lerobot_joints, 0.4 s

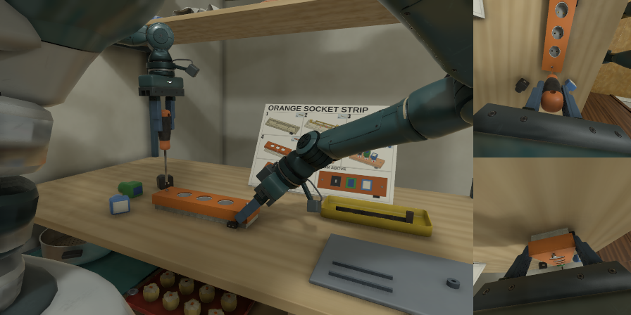R joints 54 47 -85 88 103 -36 -57, 467 -118 30, 14 66 -74, -98 21 0, 78. L joints 94 28 -99 85 95 -83 131, 515 115 213, 0 -1 -100, -96 26 0, 33. Torso joints 462. Base. Camera -140 -244 281, 95 25 -20, 25 -97 1
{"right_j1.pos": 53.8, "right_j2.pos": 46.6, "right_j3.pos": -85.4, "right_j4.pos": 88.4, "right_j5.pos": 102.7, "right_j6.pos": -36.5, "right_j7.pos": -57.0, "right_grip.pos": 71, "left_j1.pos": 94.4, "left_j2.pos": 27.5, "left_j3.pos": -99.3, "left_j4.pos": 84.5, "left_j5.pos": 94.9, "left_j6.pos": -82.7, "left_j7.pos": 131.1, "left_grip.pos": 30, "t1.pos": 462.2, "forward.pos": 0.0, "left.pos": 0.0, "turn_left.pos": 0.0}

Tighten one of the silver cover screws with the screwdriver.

{"right_j1.pos": 53.6, "right_j2.pos": 46.5, "right_j3.pos": -85.3, "right_j4.pos": 88.2, "right_j5.pos": 102.9, "right_j6.pos": -36.4, "right_j7.pos": -57.3, "right_grip.pos": 62, "left_j1.pos": 92.4, "left_j2.pos": 27.5, "left_j3.pos": -98.3, "left_j4.pos": 84.3, "left_j5.pos": 93.3, "left_j6.pos": -82.7, "left_j7.pos": 113.5, "left_grip.pos": 0, "t1.pos": 462.0, "forward.pos": -0.2, "left.pos": -0.1, "turn_left.pos": 0.0}
